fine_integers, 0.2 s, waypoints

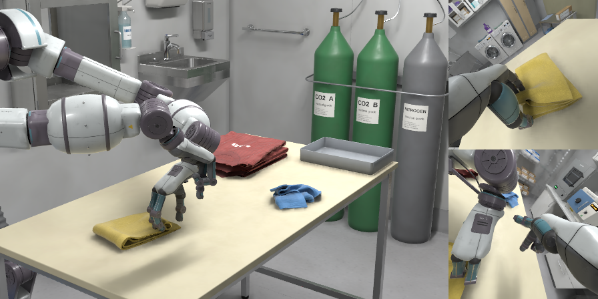R 883 122 155, 0 0 -100, 47 89 0, 0, tips 81 107 104, 24 71 157, 8 54 93. L 761 149 38, 0 -5 -100, 4 100 -5, 68, tips 21 -14 153, 30 -102 154, 5 -103 154. Base. Camera 1885 -1125 764, -56 77 -29, 81 59 0
88330,12185,15465,7526,30480,-68,0,8100,10745,10373,2393,7136,15661,827,5442,9348,76074,14883,3793,-592,-31390,760,6847,2096,-1360,15342,2983,-10233,15429,549,-10261,15449,0,0,0

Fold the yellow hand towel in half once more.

88307,12210,15481,7525,30479,-71,0,3399,5244,9675,2393,7316,15656,829,5440,9336,76109,15255,3812,-600,-31390,763,6858,2097,-1345,15359,2991,-10263,15433,556,-10189,15461,0,12,0
